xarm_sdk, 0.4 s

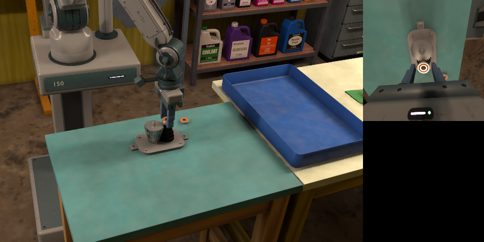R 470 217 888, 0 1 -100, -100 -5 0, 41. Base. Camera 1510 -169 1676, -75 31 -58, 34 94 7
arm.set_servo_cartesian([469.9, 217.3, 888.5, -179.8, 0.3, -87.3])
arm.set_gripper_position(318)
base.move(0.0, 0.0, 0.0)

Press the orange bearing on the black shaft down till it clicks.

arm.set_servo_cartesian([469.9, 217.0, 899.9, -179.9, 0.3, -87.5])
base.move(-0.2, 0.0, 0.0)
